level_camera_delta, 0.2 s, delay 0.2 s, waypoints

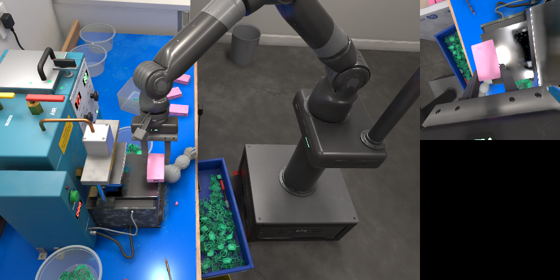R -88 673 467, 2 95 -31, -100 0 -4, 44. Camera 856, 6 78 63, 100 -8 0

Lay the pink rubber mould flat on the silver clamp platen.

R468521499500500500494
